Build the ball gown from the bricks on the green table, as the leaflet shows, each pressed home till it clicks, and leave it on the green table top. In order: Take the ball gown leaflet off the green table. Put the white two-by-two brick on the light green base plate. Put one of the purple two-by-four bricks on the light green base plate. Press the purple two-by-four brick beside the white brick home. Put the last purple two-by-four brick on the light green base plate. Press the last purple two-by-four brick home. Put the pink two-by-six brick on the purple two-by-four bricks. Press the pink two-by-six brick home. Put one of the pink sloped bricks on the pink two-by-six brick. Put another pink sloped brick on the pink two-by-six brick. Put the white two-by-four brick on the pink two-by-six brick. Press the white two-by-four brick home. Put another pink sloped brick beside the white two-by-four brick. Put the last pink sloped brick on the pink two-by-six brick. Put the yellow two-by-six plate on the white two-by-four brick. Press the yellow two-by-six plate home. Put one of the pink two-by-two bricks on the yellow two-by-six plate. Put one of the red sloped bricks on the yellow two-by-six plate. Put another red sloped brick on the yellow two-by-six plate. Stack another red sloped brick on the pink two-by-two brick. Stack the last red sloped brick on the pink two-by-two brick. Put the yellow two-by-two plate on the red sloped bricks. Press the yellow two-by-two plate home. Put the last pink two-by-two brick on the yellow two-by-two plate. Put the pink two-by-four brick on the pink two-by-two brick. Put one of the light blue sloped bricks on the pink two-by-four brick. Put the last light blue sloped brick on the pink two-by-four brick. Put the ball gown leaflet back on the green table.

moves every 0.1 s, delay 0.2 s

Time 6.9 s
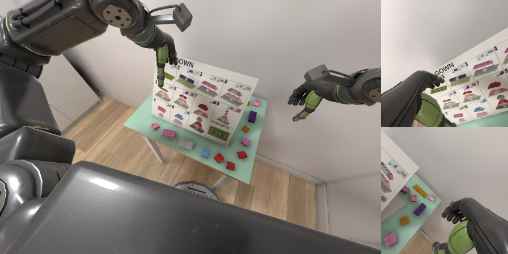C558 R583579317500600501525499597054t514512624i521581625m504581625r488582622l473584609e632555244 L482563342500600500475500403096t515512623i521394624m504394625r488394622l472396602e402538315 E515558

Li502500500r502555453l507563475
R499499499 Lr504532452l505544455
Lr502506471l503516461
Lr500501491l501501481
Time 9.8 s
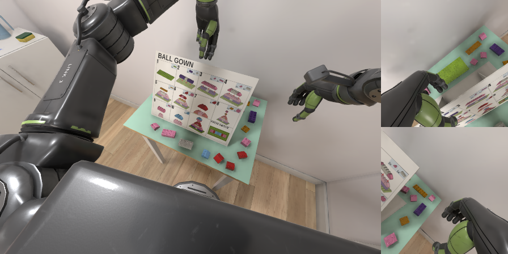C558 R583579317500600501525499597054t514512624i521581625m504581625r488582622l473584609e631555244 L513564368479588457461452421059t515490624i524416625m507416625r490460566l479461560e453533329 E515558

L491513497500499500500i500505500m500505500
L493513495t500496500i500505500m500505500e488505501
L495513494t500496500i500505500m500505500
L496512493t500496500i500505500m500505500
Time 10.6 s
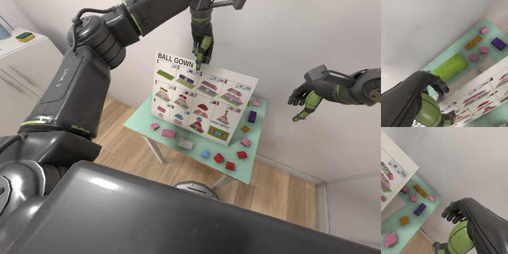C558 R583579317500600501525499597054t514512624i521581625m504581625r488582622l473584609e631555244 L509575364479588456462452421037t515480625i524428626m506428625r490460566l479461560e444539330 E515558

Lt500495500i500506500m500505500
Lt500495500i500506500m500505500
Lt500495500i500506500m500505500
Lt500495500i500506500m500505500
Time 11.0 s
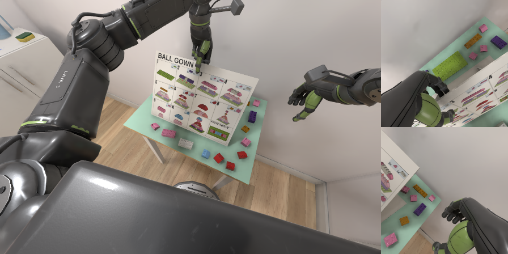C558 R583579317500600501525499597054t514512624i521581625m504581625r488582622l473584609e631555244 L509576364479588456462452421027t515476625i524434626m506433625r490460566l479461560e444540330 E515558

Lt500495500i500506500m500505500
Lt500495500i500506500m500505500
Lt500495500i500506500m500505500
Lt500495500i500506500m500505500
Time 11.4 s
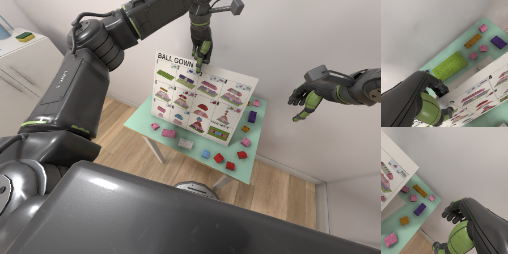C558 R583579317500600501525499597054t514512624i521581625m504581625r488582622l473584609e631555244 L509576364479588456462452421015t515470625i524442626m506440625r490460566l479461560e444540330 E515558

Lt500495500i500506500m500505500
Lt500494500i500502500m500506500
Lt499494500i499501499
Lt500497499i499501499m500501499
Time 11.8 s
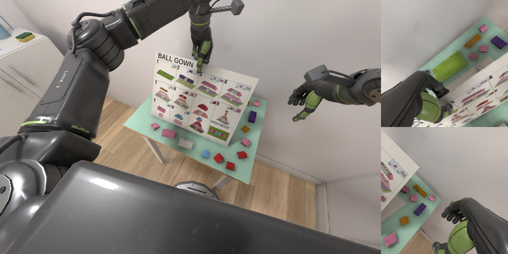C558 R583579317500600501525499597054t514512624i521581625m504581625r488582622l473584609e631555244 L509576364479588456462452421003t516464625i524447626m506446626r490460566l479461560e444540330 E515558

Lt501491496i498508497m499504497r500500499l500500499
Lt502483493i497512496m499508495r500500497l501500497
Lt502478491i497514495m499511494
Lr500500497
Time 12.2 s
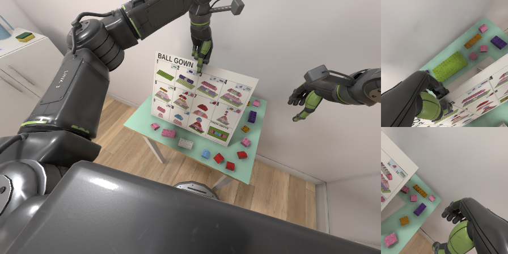C558 R583579317500600501525499597054t514512624i521581625m504581625r488582622l473584609e631555244 L509576364479588456462452421000t515462624i524448626m506448625r490460565l479461559e444540330 E515558

Lt502478491m499509495r500500497l501500497
hold
L498498499r500500497
Lr500500497l500500498
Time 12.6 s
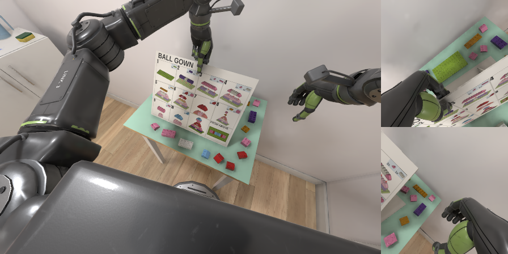C558 R583579317500600501525499597054t514512624i521581625m504581625r488582622l473584609e631555244 L509576364479588456462452421000t516462624i526450626m507449625r490460562l479461556e444540330 E515558

hold
Lr500499497l500499498
hold
hold
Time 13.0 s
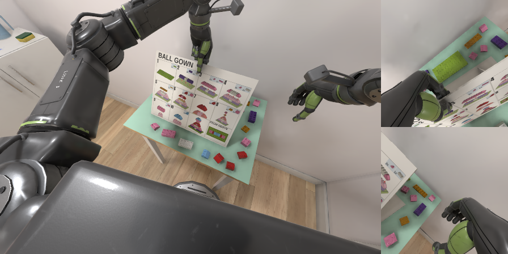C558 R583579317500600501525499597054t514512624i521581625m504581625r488582622l473584609e631555244 L508576364479588456462452421000t516462624i526450626m506449625r490460559l479461553e444540330 E515558

L496496493502500499500i495512495r499499499l500499499
L492492485505500498500
L487488477509500496500
L484484471512500494500t503477491r500499499l500499499
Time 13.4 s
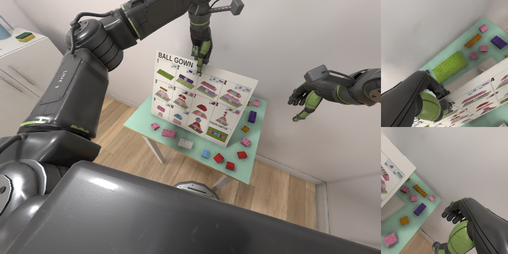C558 R583579317500600501525500597054t514512624i521581625m504581625r488582622l473584609e631555244 L508575362480589458462454420000t516462624i525450626m506449625r490459557l479459552e440539330 E515558

L483476469512500494500
L485468471511500494500
L491462482507500496500
L497461494e501479496
